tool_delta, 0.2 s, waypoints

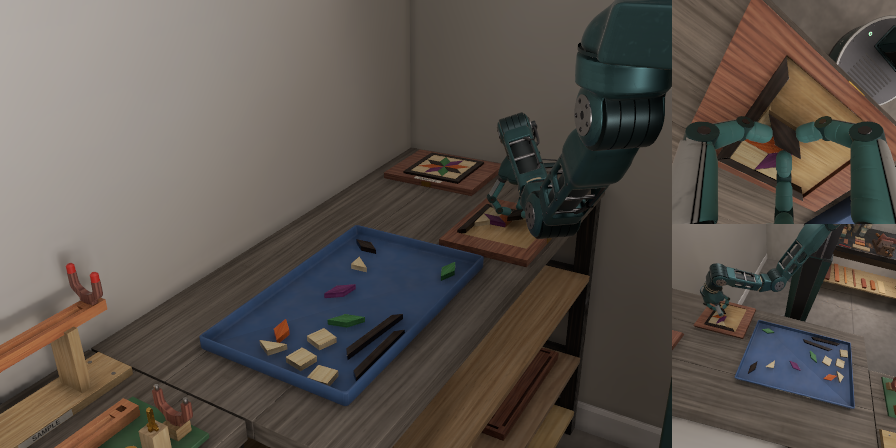R 391 755 1583, 0 100 0, -45 0 -89, 30, tips 0 -23 136, 21 12 136, -20 11 137. Base. Camera 791, -2 43 90, 100 5 0

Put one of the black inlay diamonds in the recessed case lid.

R501500502500500500498t500500500i499498499m500499499 B500500500
